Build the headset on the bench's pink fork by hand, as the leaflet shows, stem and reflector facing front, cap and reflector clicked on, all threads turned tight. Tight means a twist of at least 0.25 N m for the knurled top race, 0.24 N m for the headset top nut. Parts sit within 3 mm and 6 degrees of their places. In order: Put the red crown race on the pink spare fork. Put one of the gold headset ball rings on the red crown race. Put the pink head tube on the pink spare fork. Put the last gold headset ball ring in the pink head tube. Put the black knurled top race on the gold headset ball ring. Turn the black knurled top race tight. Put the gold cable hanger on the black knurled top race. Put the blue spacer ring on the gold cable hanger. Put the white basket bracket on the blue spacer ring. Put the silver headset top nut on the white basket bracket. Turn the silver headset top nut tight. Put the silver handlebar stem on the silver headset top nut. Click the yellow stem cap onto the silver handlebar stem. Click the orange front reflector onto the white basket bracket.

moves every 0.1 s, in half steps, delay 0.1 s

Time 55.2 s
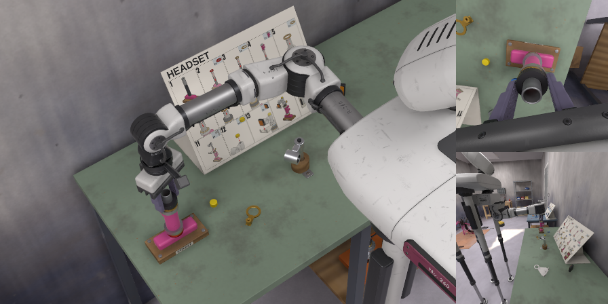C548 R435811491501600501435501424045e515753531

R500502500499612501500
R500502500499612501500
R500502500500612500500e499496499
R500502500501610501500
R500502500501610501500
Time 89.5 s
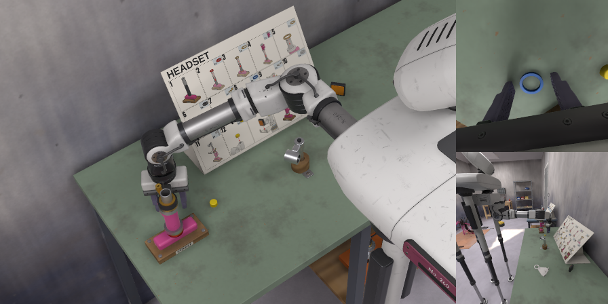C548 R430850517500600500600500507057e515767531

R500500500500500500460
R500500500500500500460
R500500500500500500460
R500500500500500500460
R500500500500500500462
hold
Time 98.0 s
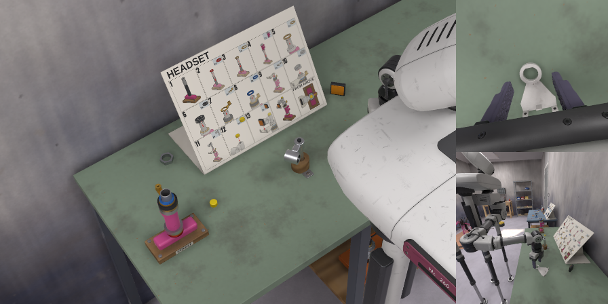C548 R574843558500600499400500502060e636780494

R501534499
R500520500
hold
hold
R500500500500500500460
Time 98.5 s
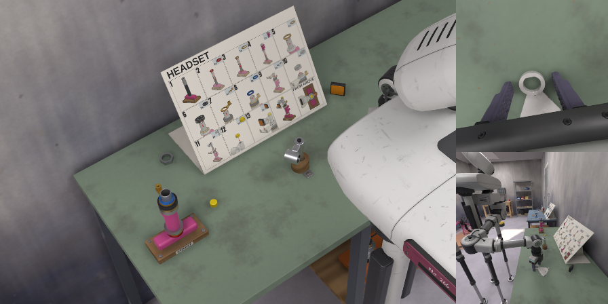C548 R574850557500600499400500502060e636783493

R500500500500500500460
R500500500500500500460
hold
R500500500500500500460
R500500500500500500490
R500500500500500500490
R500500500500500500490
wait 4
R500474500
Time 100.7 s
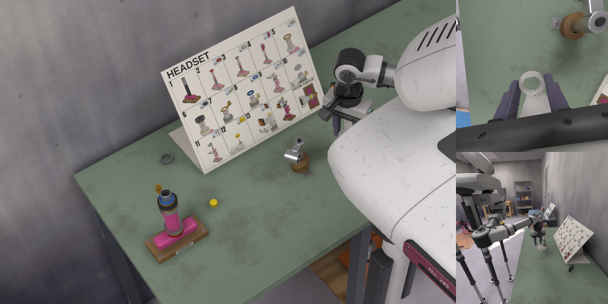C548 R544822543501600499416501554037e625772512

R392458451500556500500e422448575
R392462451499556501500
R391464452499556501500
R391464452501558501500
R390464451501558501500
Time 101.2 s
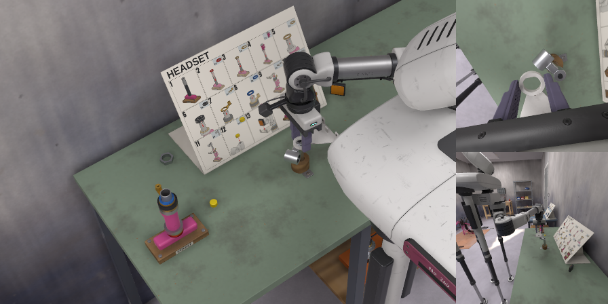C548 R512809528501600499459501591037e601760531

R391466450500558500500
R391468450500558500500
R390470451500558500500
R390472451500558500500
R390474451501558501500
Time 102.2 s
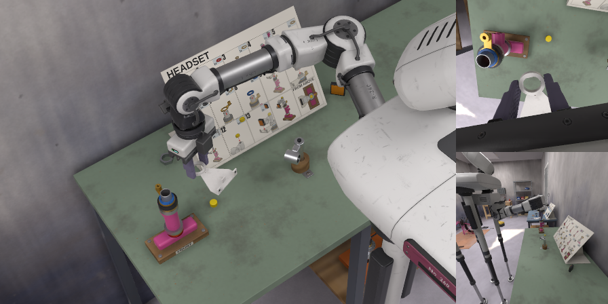C548 R451794499501600500562500578037e533740535

R430520470501538501500
R463530484500520500500
R487522496499508501500
hold
R501500501
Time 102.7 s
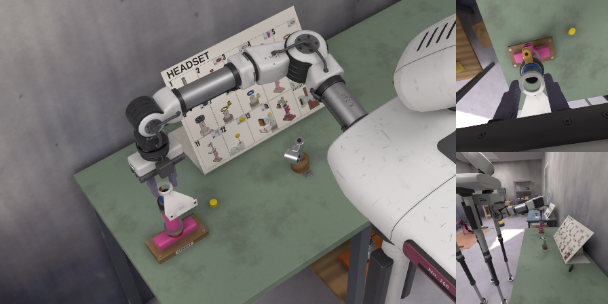C548 R435799491501600500583499556037e516741529

hold
hold
R500504503
R500510503
R499514501
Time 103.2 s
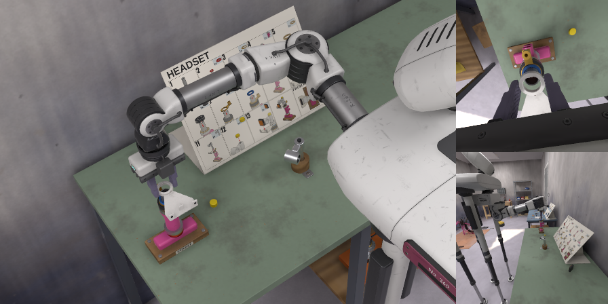C548 R435800491500600500583500556037e517742529

R500516500
R500518500
R500520500
R500520500
R500518500
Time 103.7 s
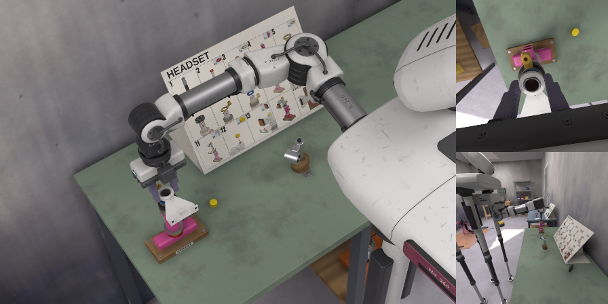C548 R435805491500600500583500556037e516744529

R500512500
hold
hold
R500500500500500500517
hold
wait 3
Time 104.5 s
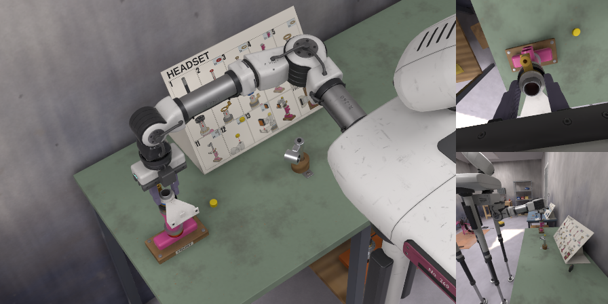C548 R435807491500600500583500556037e516745530

hold
hold
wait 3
R499474504501502501503
R498454517504506501500
R489472561513520507500
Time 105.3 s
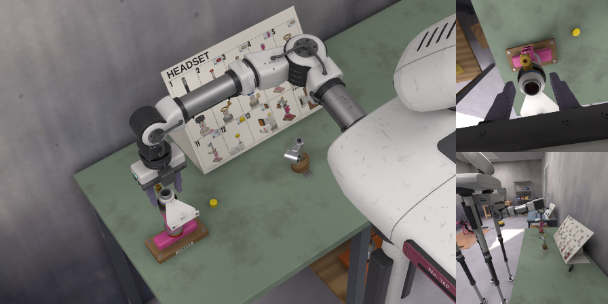C548 R435805492500600500583500556054e516744530

R482506607524536512500
R480538627530544512500
R480556627530542512500
R481566622530540509500
R484572619531540505500
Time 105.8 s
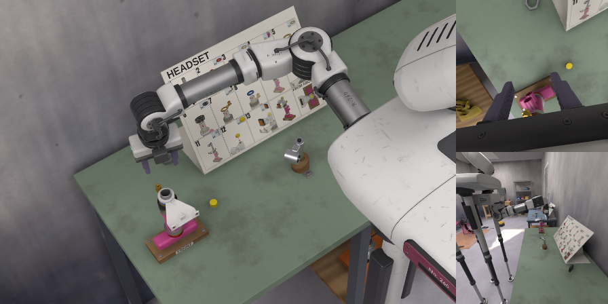C548 R431806514495598519595499531057e519741530

R484576614533540503500
R485580609531538502500
R488584604528534499500
R489584594525532499500
R492572567520522499500
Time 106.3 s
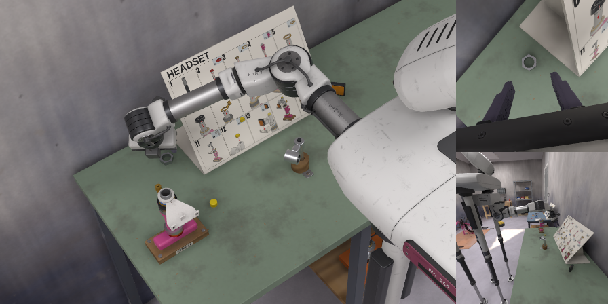C548 R426828549505587548600499492057e509751527

R495554537511512500500
R499530516506506500500
hold
hold
hold
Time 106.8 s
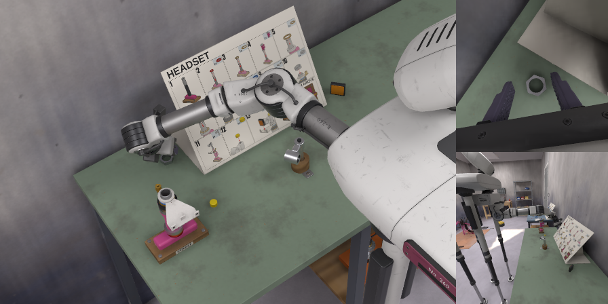C548 R424840559511582556598500480057e502761523

R503518503
R506534505
R506538505
R503530506
R500518503
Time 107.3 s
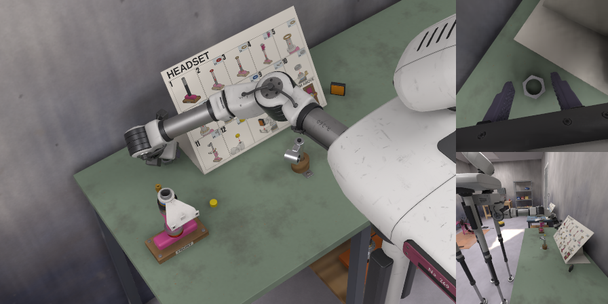C548 R425846560511582556598500480057e502764523

hold
hold
R500500500500500500460
R500500500500500500460
R500500500500500500460
hold
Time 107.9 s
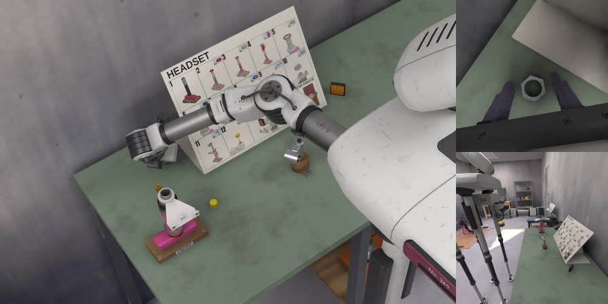C548 R425848560511582556598500480052e502766522

R500498500500500500460
R500500500500500500466
hold
hold
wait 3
R500474500
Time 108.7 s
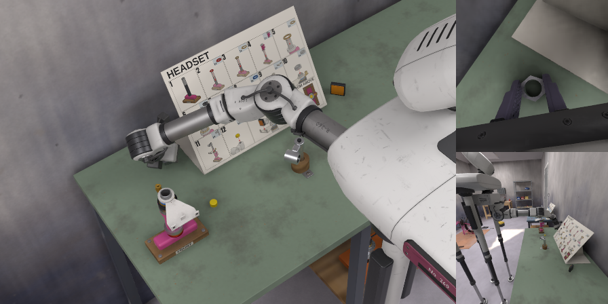C548 R425848560511582556598500480033e502766522

R501444499
R500412494
R499396483
R498406446
R499432408
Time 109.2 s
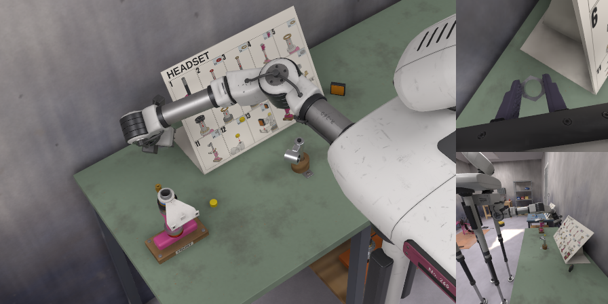C548 R425828557511582556598501480033e504755524

R496460387
R495486386499500499500
R496528422
R499566463
R501588490
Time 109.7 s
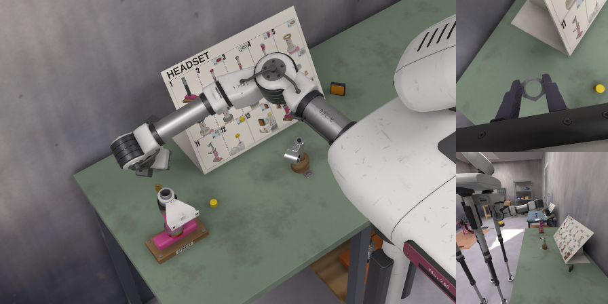C548 R425825532511582556598500480033e502748521

R500588497
R500574500
R500560500
R500544500
R500530500
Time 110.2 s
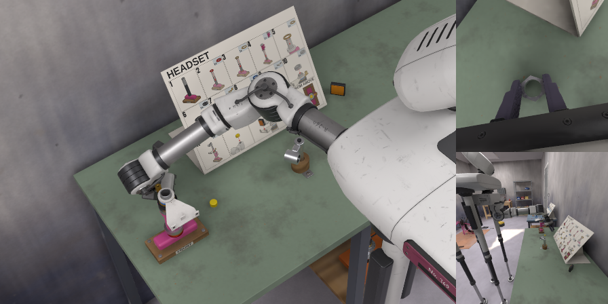C548 R425845531512582555598500480033e498760520

R500514500
hold
hold
R500500500500500500517
hold
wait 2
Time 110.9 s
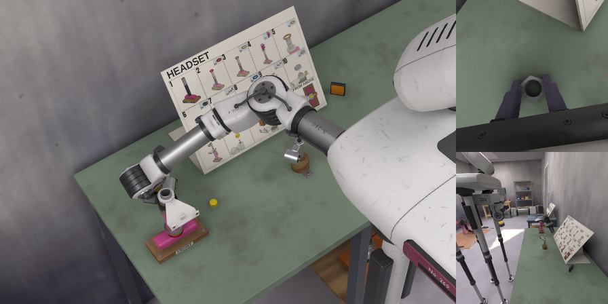C548 R425848531511582556598500480033e498763519

hold
hold
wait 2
R500476500
R500450500
R500418500
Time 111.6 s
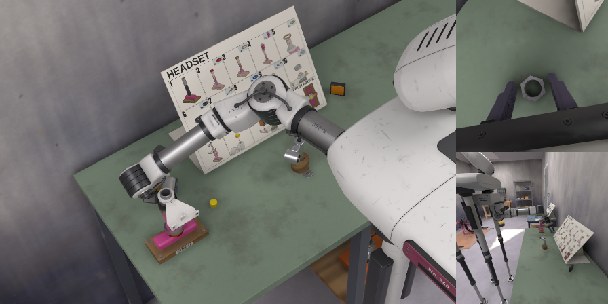C548 R425846531511582556598500480050e498762519

R500400500500500500506
R499406499496492502500
R497430500489482500500
R494478500476458499500
R493524496462434500500
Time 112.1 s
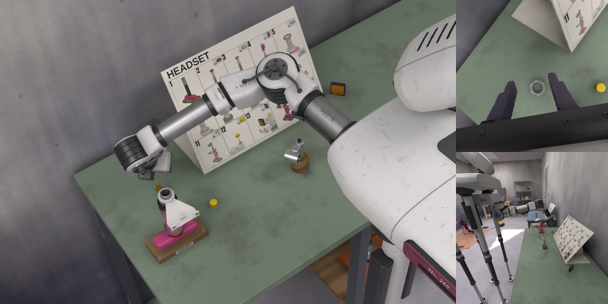C548 R425824531507585553599500487050e504748522

R496548496455422493500
R498556493454420487500
R501560493458422483500
R504560496464426480500
R503554497474446484500
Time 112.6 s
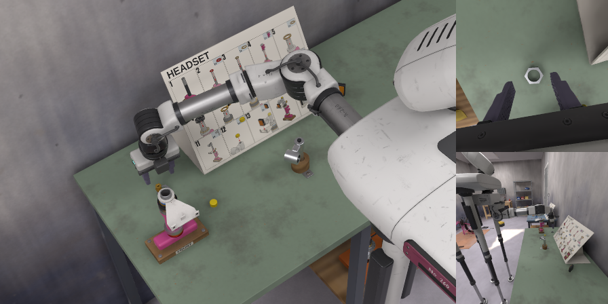C548 R424835530493599514585498553056e515758531

R503544497486468489500
R501524499494484495500
hold
R501500499
hold
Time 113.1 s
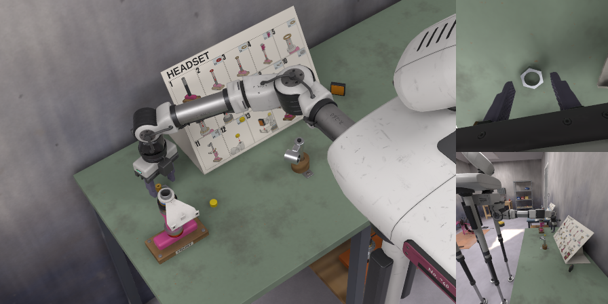C548 R424844529500600500566500575056e512766530

R500502500
R500512500
R501522499
R501524499
R500520500
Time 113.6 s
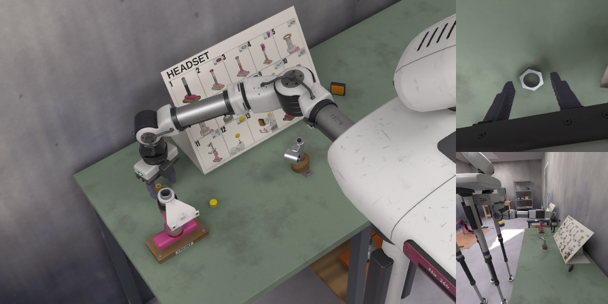C548 R425847529500600500566500575056e512767530

R500512500
hold
hold
R500500500500500500460
R500500500500500500460
R500500500500500500460
